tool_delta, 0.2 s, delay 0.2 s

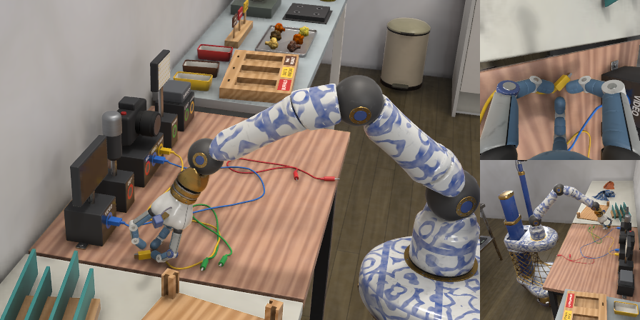R -160 973 1411, -47 88 -7, -57 -24 79, 22, tips 0 -19 133, 17 9 132, -17 10 133. Base. Camera 989, 2 47 88, 100 -3 0

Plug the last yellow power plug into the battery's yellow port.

R499499502500500500501t500500500i500500500m500500500 B500500500
